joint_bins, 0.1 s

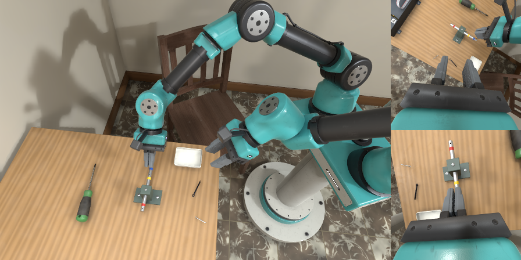R joints 0 57 74 -154 -38 -91, 803 -58 111, 23 58 -78, 93 -36 0, 2. L joints -22 28 123 -108 31 -66, 633 46 264, 70 0 -71, 0 -100 0, 34. Camera 789 298 824, -19 -51 -84, -96 27 5

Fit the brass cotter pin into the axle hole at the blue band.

128 129 128 129 129 127 14 128 128 128 128 128 128 91
